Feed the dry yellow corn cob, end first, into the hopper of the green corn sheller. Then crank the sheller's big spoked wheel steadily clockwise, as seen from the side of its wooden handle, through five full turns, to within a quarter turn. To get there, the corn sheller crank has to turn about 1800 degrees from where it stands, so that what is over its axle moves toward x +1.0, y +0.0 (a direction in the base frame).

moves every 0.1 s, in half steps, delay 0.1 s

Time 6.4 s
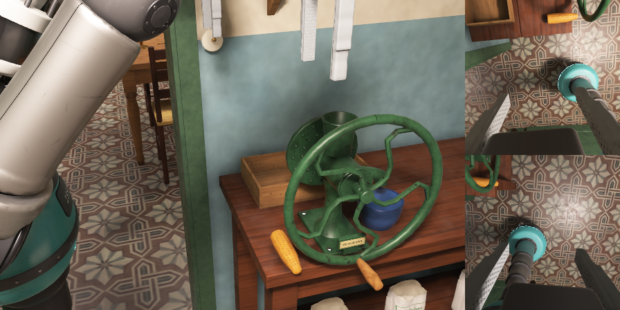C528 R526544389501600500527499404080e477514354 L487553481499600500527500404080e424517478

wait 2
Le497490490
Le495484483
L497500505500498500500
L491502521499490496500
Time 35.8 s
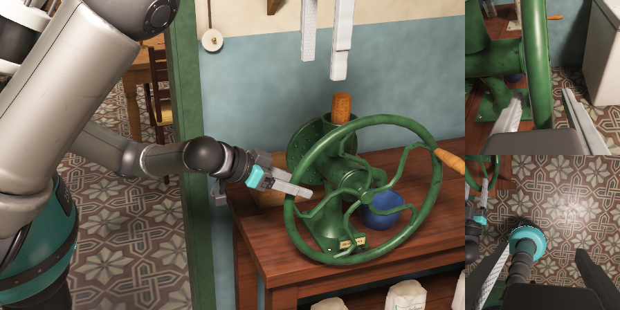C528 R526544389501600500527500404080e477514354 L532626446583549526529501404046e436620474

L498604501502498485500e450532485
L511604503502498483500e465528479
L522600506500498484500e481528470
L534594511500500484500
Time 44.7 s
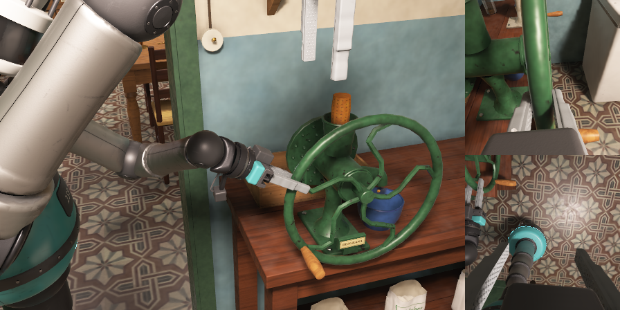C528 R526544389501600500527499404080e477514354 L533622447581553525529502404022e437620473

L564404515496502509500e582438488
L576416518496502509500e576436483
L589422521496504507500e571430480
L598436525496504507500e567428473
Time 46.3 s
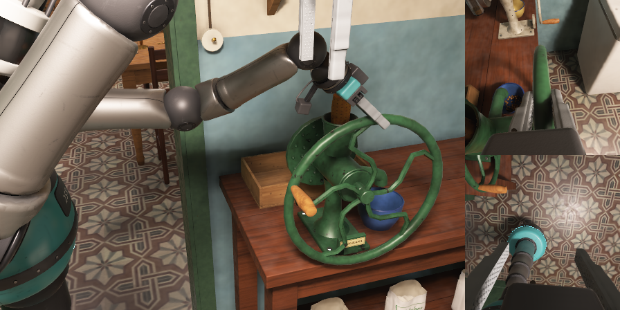C528 R526544389501600500527499404080e477514354 L573596457570569519525502403020e472584459

L506512498501500496500
L478516494501498498500
L445510488503498495500
L418510481504498493500
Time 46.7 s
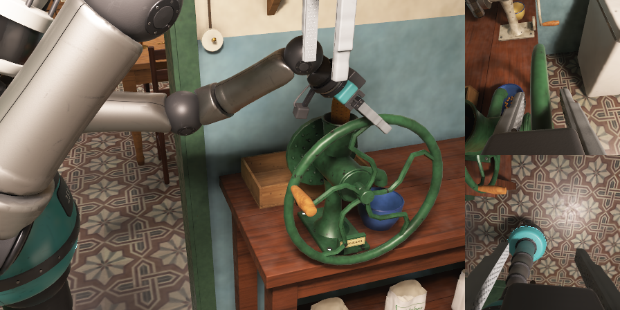C528 R527544389501600500526500404080e477514354 L570597456571567520525502403045e471587460

L404512477504498491500
L397506472504498491500
L394502471502498491500e451542534
L395510473502498491500
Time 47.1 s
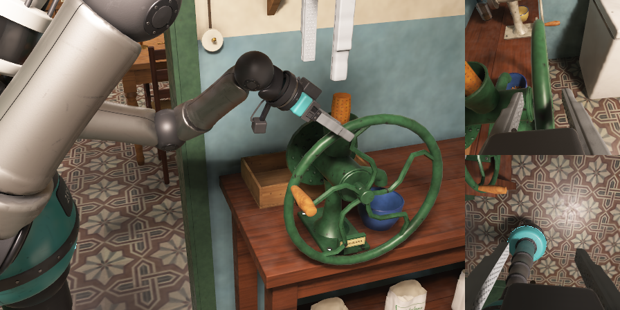C528 R526544389501600500527500404080e477514354 L549597451576560523526503404046e461600468

L397526474502498493500
L408548476502498493500
L421570478502496493500
L436588485502496491500
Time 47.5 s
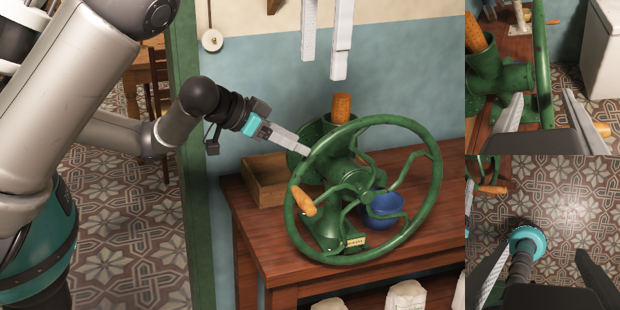C528 R526544389501600500527500404080e477514354 L528604446580555524528502404046e449609474

L449596487502498491500
L460602490502498491500e416542511
L471604492503498489500e419534508
L482608495503498489500e425530500
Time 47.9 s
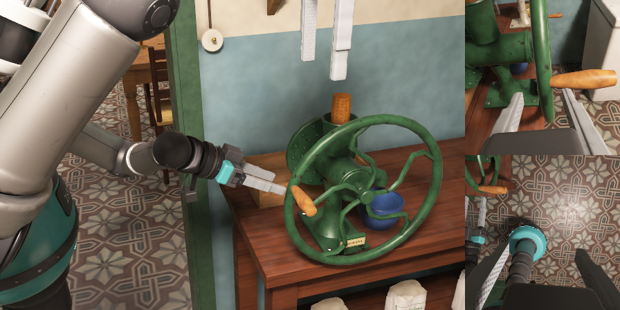C528 R526544389501600500526500404080e477514354 L518624443583548527530501405046e432620476

L491608498501498489500e438526492
L511606503501500487500e457522487
L531600508501500487500e480520481
L556588514501500489500
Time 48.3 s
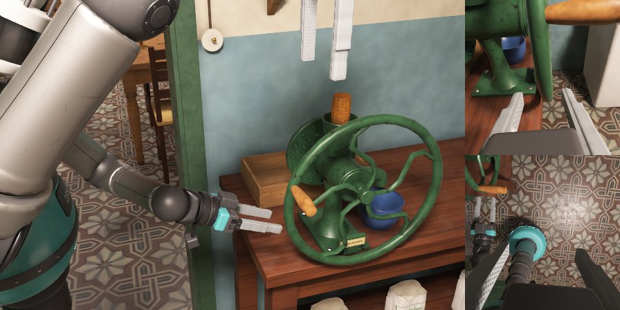C528 R526544389501600500526500404080e477514354 L518647443587540528531499405046e419626475

L574574521501500489500
L586562524501500487500
L586554524498500486490
L570544520499500488500
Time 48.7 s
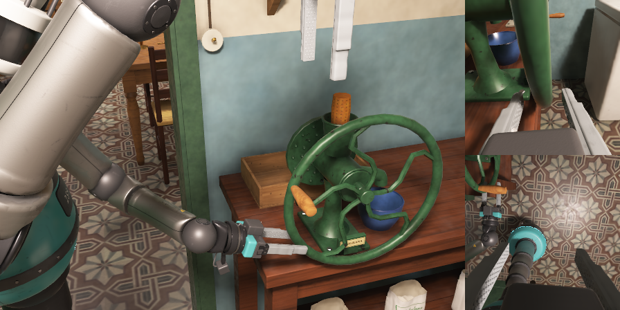C528 R526544389501600500527499404080e477514354 L533664447590532528530497405046e423630467

L547536514500500492500
L525518508500500494500
hold
hold
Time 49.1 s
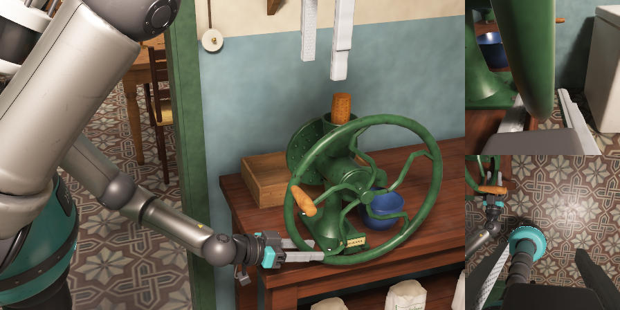C528 R526544389501600500526499404080e477514354 L542670449592527528530495405036e429632460

L500500500500500500464
L500500500
hold
hold
